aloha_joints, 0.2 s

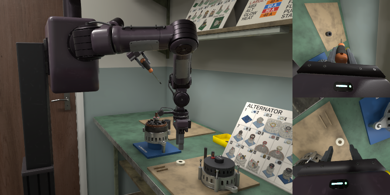R joints 96 29 -128 95 -55 3 -4, 470 -157 101, 0 0 -100, 36 93 0, 54. L joints 143 77 -120 125 -73 -8 26, 513 312 436, 65 -1 -76, 71 -35 61, 31. Torso joints 892. Base. Camera -93 -1052 494, 40 90 -17, 91 -41 0
[2.500, 1.341, -2.099, 2.188, -1.279, -0.132, 0.457, 0.29, 1.677, 0.503, -2.231, 1.657, -0.959, 0.044, -0.062, 0.49, 0.892, 0.000, 0.000, 0.000]

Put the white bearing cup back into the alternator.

[2.500, 1.341, -2.098, 2.189, -1.280, -0.133, 0.457, 0.21, 1.634, 0.525, -2.223, 1.631, -0.948, 0.016, -0.104, 0.49, 0.892, 0.000, 0.000, 0.000]
